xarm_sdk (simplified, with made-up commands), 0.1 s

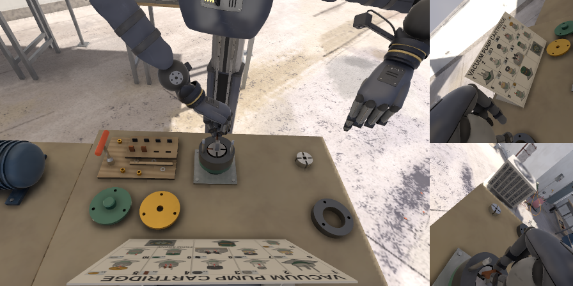R 385 72 987, 9 11 -99, -23 97 9, 0, tips 16 36 125, 17 51 125, 6 44 67, -10 42 59, -22 41 53. L 420 371 1150, 1 0 -100, -91 42 -1, 5, tips 15 -32 125, 15 -61 126, 7 -44 74, -10 -40 66, -21 -39 59. Base. Camera 864 145 1490, -65 -11 -75, -23 97 6
right.set_servo_cartesian([384.6, 72.4, 986.8, 175.1, 6.3, -167.1])
right.set_gripper_position(0)
right.move_thumb(15.6, 35.8, 124.5)
right.move_index(17.1, 51.0, 125.4)
right.move_middle(6.4, 43.7, 66.9)
right.move_ring(-10.3, 41.8, 58.6)
right.move_little(-21.7, 40.6, 53.5)
left.set_servo_cartesian([419.9, 370.6, 1149.6, -179.7, 0.2, -115.0])
left.set_gripper_position(45)
left.move_thumb(14.7, -32.2, 124.5)
left.move_index(15.4, -61.1, 125.7)
left.move_middle(6.5, -43.6, 74.1)
left.move_ring(-9.9, -40.2, 66.1)
left.move_little(-21.3, -39.5, 59.1)
base.move(0.0, 0.0, 0.0)

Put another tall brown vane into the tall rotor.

right.set_servo_cartesian([384.3, 72.8, 979.4, 174.9, 6.5, -166.8])
right.move_thumb(16.4, 43.3, 122.4)
right.move_index(17.4, 46.8, 124.0)
right.move_middle(6.4, 43.7, 66.8)
right.move_ring(-10.5, 42.1, 58.3)
right.move_little(-21.2, 40.0, 54.1)
left.set_servo_cartesian([420.1, 370.2, 1149.6, -179.7, 0.2, -115.0])
left.move_thumb(14.8, -31.6, 123.9)
left.move_index(14.9, -61.3, 124.9)
left.move_middle(6.5, -43.6, 74.3)
left.move_ring(-9.9, -40.4, 66.1)
left.move_little(-21.1, -39.4, 59.1)
